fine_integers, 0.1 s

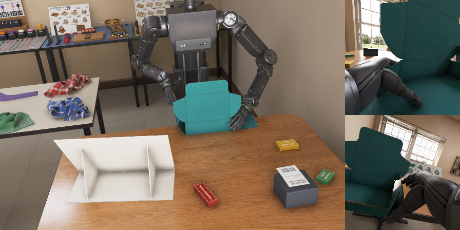R 347 -125 844, 56 36 -74, 83 -25 50, 81, tips 13 -11 103, 19 85 105, 3 90 105, -11 90 102, -23 88 86. L 490 113 774, 23 -80 -56, -93 0 -37, 81, tips 22 12 103, 18 -80 106, 3 -90 105, -11 -90 102, -24 -88 86. Base. Camera 1999 -221 1666, -88 3 -47, 8 99 -8
34681,-12476,84352,21499,18595,10786,8060,1262,-1051,10314,1900,8533,10490,342,9003,10547,-1051,9011,10244,-2342,8765,8586,49042,11339,77432,15807,-19167,12087,8060,2224,1171,10291,1792,-8004,10631,337,-8988,10499,-1053,-9008,10211,-2364,-8789,8573,0,0,0

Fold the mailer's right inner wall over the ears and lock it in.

36913,-10442,84182,20443,18443,10281,8060,1255,-1028,10314,1800,8033,10590,372,9080,10537,-1048,9011,10246,-2404,8830,8525,48921,11368,76412,15802,-19609,12287,8060,-751,1242,9790,1892,-7619,10721,336,-8989,10496,-1054,-9011,10210,-2367,-8788,8574,3,-17,1
